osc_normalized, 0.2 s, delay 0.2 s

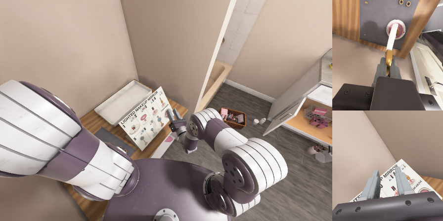R 439 31 330, 86 51 9, 50 -77 -39, 36. L 122 435 430, -6 17 -98, -38 -91 -14, 11. Base. Camera 13 10 937, 58 7 -81, 13 -99 0

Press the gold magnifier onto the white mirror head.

[0.000, 0.006, 0.000, 0.000, 0.000, 0.000, 0.24, -0.007, 0.020, -0.014, -0.079, -0.049, -0.003, 1.00, 0.000, 0.000, 0.000]
